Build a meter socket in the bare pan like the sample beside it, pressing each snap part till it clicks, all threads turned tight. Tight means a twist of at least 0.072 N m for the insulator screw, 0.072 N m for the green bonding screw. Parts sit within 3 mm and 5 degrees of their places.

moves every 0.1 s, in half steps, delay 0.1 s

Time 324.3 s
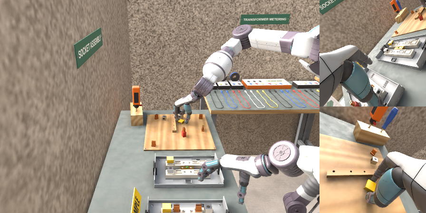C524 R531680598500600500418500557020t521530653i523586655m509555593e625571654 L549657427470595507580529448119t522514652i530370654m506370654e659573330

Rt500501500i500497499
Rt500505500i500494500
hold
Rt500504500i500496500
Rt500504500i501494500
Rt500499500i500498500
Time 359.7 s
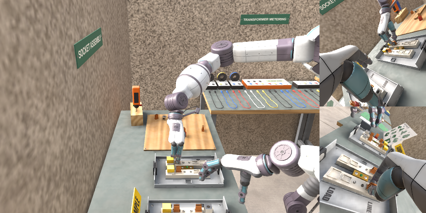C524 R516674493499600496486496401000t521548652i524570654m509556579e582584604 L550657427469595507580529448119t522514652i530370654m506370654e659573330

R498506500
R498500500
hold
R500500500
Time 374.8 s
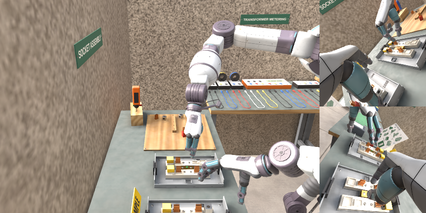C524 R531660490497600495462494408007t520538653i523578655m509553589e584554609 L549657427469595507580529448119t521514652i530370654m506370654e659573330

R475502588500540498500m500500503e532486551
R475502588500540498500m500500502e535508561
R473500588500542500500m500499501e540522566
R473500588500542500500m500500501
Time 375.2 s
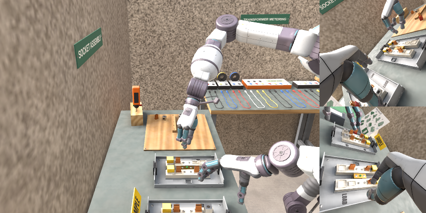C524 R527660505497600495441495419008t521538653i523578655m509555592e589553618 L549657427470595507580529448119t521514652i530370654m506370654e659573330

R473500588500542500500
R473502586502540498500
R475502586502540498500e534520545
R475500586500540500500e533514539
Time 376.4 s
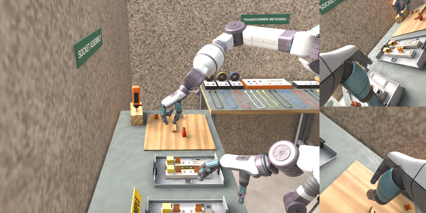C524 R510660560497600498400497496008t521538653i523578655m509554593e610564643 L549657427470595507580529448119t521514652i530370654m506370654e659573330

R475500586502540498500
R473500586502540500500
R473500586502540500500e505502505
R475502586502542500500e500498500
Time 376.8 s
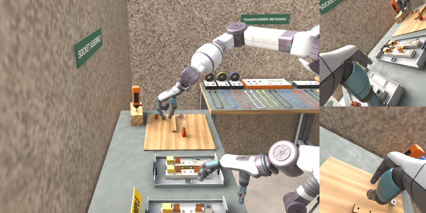C524 R505660578498600499403498523008t521538653i523578655m509555593e612566645 L549657427470595507580529448119t521514652i530370654m506370654e659573330

R473500586500542500500e500498500
R475500586500540498500e498502498
R475502586502540498500e495504497
R475504586502540498500e493506493
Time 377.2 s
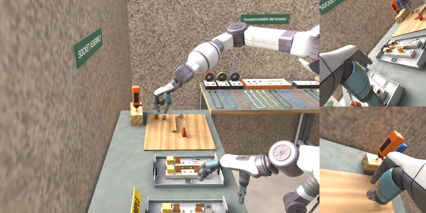C524 R500661595499600498413500549008t521538653i523578655m509555593e612566645 L549657427470595507580529448119t522514652i530370654m506370654e659573330

R474508582502540500500e488508490
R479526565502536500500e483514485
R487544541502530500500e476522480
R492536522502520500500
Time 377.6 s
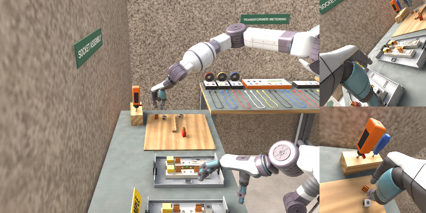C524 R496663609499600499427500568008t521538653i523578655m509555593e611567644 L549657427470595507580529448119t522514652i530370654m506370654e659573330

R496522511502510500500
R498508502
R500502500
R500502500500500500500
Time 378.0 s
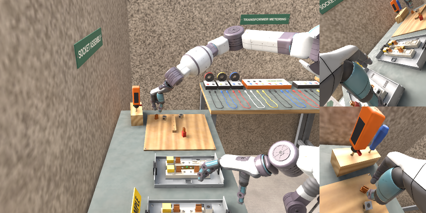C524 R495668612499600500434500575008t521538653i523578655m509555593e608570642 L549657427470595507580529448119t521514652i530370654m506370654e659573330

hold
hold
hold
hold
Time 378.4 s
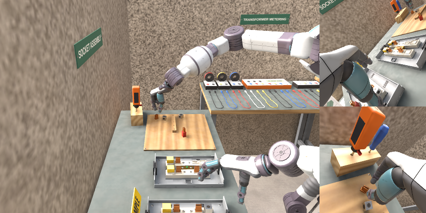C524 R495668612500600500434500575008t521538653i523578655m509555593e608570642 L549657427470595507580529448119t521514652i530370654m506370654e659573330

R494514499500502498500
R488530500
R488538500
R494534499
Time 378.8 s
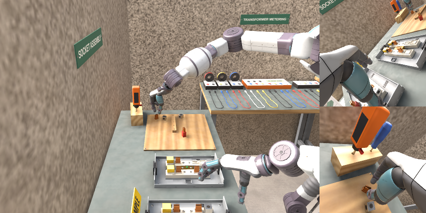C524 R493673612501600500435501576008t521538653i523578655m509555593e606573639 L549657427470595507580529448119t522514652i530370654m506370654e659573330

R498526500
R502522500
R502514502
R500506500
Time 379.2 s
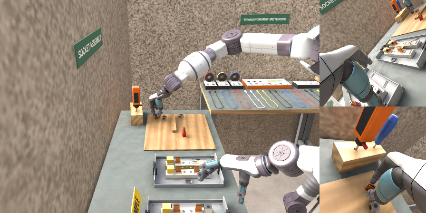C524 R493677612501600500435501576008t521538653i523578655m509555593e605575639 L549657427470595507580529448119t521514652i530370654m506370654e659573330

R498504500
hold
hold
hold
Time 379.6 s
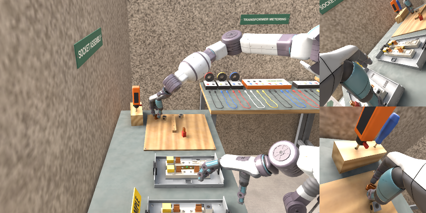C524 R493678612500600500435501576008t521538653i523578655m509555593e605576638 L549657427470595507580529448119t521514652i530370654m506370654e659573330

Rt500501500i500499500
Rt501504500i501495500
hold
Rt500504500i500495500
Rt500503500i500495500
Rt500503500i500495500
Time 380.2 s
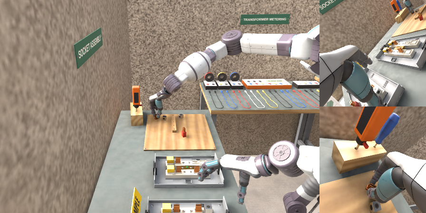C524 R493678612500600500435501576001t521542653i524573655m509555593e605576638 L549657427470595507580529448119t521514652i530370654m506370654e659573330

Rt500503500i501495500
Rt500501499i500498499
Rt501504499i501495498m500500497
Rt501506498i501494497m500499496
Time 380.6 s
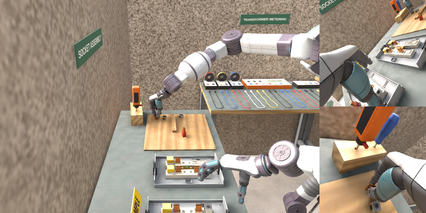C524 R493678612500600500435501576000t521543653i524570655m509555593e605576638 L549657427470595507580529448119t522514652i530370654m506370654e659573330

R500496500i501494498e498490498
R502478498500494500500m500500496
R503456493500486500500i501495499m500500496
R509444482502476498500m500500496
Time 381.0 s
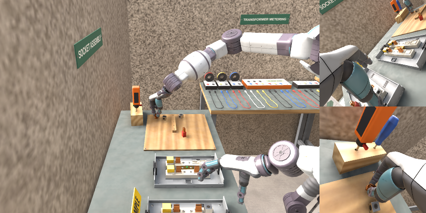C524 R493675612500600500433500574000t521544653i524569655m509554588e605574639 L549657427470595507580529448119t521514652i530370654m506370654e659573330

R514444467500468498500m500500496
R517456448500462500500e522472520
R522472439500460500500m500500496e519478517
R524486431500460500500e512484512
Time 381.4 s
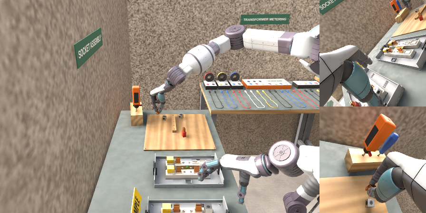C524 R496665605501600501418500557000t521544653i525569655m509554583e610569643 L549657427470595507580529448119t522514652i530370654m506370654e659573330

R526494430498462498500e512492510
R526500430498460498500m500501498e507496507
R524496429498460500500e507494505
R526502428500460500500
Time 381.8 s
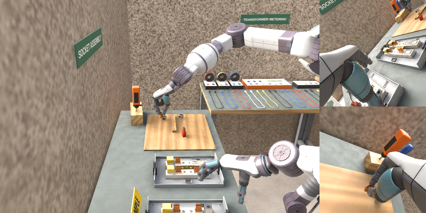C524 R501664589501600501404501529000t521544653i525569655m509555580e612566645 L549657427470595507580529448119t522514652i530370654m506370654e659573330

R526502428498462498500
R524500429498462498500
R526502428498460498500e495494497
R526500430500460500500e493490493
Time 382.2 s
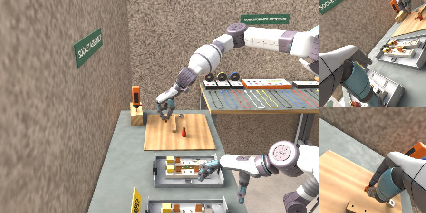C524 R506664576501600501400501506000t521544653i525569655m509555580e612566645 L549657427470595507580529448119t521514652i530370654m506370654e659573330

R526500430500460500500e490490492
R526498430498462500500e488490488
R526502428498462498500
R524498429500462498500
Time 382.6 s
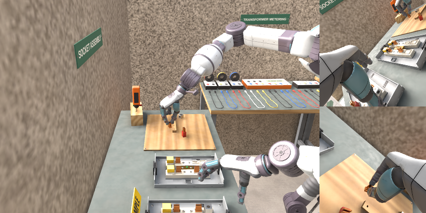C524 R511664562501600501402501479000t521544653i525569655m509555580e610564643 L549657427470595507580529448119t521514652i530370654m506370654e659573330

R524500429500460498500
R526500428498460498500
R526500430498460500500e478484478
R526500428500460500500
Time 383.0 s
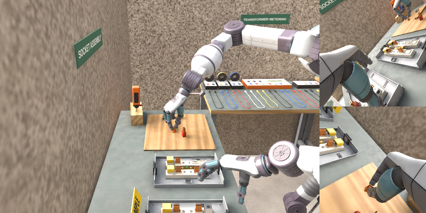C524 R517664546501600501413501450000t521544653i525569655m509555580e605562639 L549657427470595507580529448119t521514652i530370654m506370654e659573330

R526500428500462500500
R526500428500462498500
R526502430498462498500e469486465
R524498429498460498500e469488463
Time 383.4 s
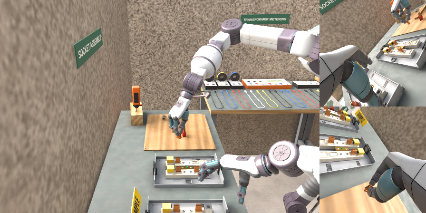C524 R522664532501600501430501429000t521544653i525569655m509555580e599559632 L549657427470595507580529448119t521514652i530370654m506370654e659573330

R526500428500460498500e469498463
R526498428500460498500e472510467
R526502428500460498500e472520467
R524500431498462500500
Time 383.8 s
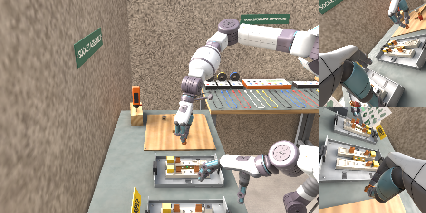C524 R527664518501600502452502412000t521544653i525569655m509555580e593560625 L549657427470595507580529448119t522514652i530370654m506370654e659573330

R526500428500462500500
R528500428500460500500
R528500428500460498500e472536458
R526502430500462498500e474536458
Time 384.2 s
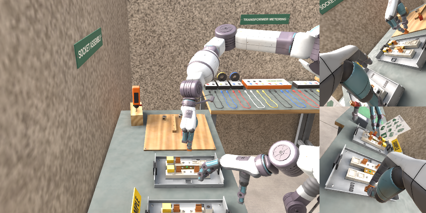C524 R532664503501600502477502403000t521544653i525569655m509555580e588567618 L549657427470595507580529448119t522514652i530370654m506370654e659573330

R524506433500462498500e473536454
R517522450500470500500e479540461
R509530472498480500500t502505499e487536474
R503526491500490500500
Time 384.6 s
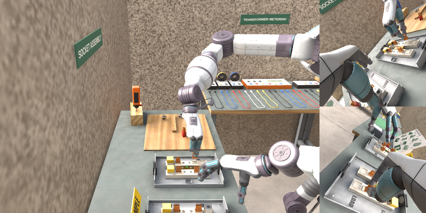C524 R535668493500600502498502400000t521544653i525569655m509555580e584574610 L549657427470595507580529448119t521514652i530370654m506370654e659573330

R504514497
R502506498
R500504498498500500500
hold
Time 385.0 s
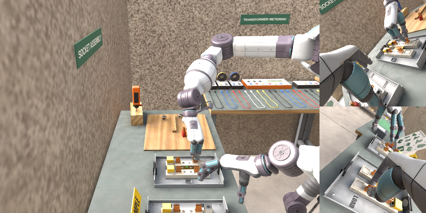C524 R536670492500600501500501400000t522544653i525569655m509555580e583576609 L549657427470595507580529448119t521514652i530370654m506370654e659573330

hold
R500500502
hold
hold
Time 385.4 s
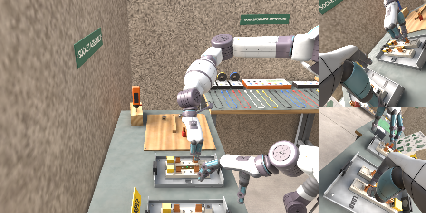C524 R536670493501600501500501400000t522544653i525569655m509555580e583576609 L549657427470595507580529448119t522514652i530370654m506370654e659573330

R500496502493512507500
R500494502488522512500
R503494504488518510500
R502498502
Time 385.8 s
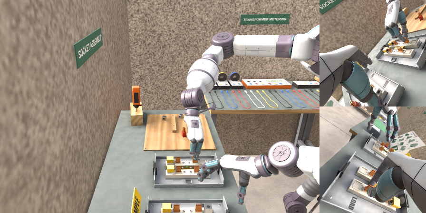C524 R536669493495600496490495401000t522544653i525569655m509555580e586574614 L549657427469595507580529448119t521514652i530370654m506370654e659573330

R500504500
R498506498
R500506498
R500506500
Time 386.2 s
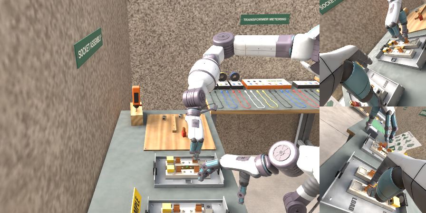C524 R536670493495600495490494401000t522544653i525569655m509555580e586575614 L549657427470595507580529448119t521514652i530370654m506370654e659573330

R500504500
R500506502
R500504500
hold
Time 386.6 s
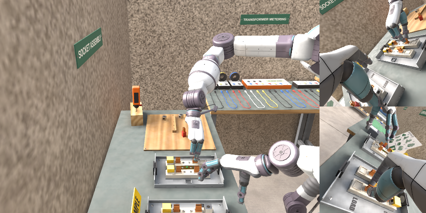C524 R536670493494600495490494401000t522544653i525569655m509555580e586575614 L549657427470595507580529448119t521514652i530370654m506370654e659573330

hold
hold
R500504500500506500500t502509497i501492497m500500501
R500504500500508498500t503520493i503481492m500500502e495482497
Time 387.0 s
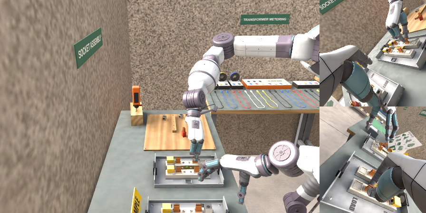C524 R536671493494600495489494401000t522544653i525569655m509555580e586575614 L549657427470595507580529448119t522514652i530370654m506370654e659573330

R500506500500508498500t504531487i505470485e495486495
R500508500t505534485i507467483m500501500e497496496
R500510502m500501498e500504498
R500516502i506467483e499508496
